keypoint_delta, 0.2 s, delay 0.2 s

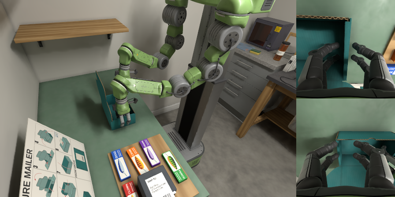R -143 609 822, -15 99 -8, 47 0 -88, 40, tips 18 -28 147, 18 28 147, -18 28 146, -18 -28 146. L -114 682 620, 0 100 0, 45 0 -89, 31, tips 19 24 146, 18 -23 146, -18 -23 146, -18 23 146. Base. Camera 1550, 3 64 77, 100 -4 0

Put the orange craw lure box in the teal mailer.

R492497505498501504506502498i500500499m500500500r500500500 L501488500503500497499500505t500502500i500497500m500497500r500502500 B500500500
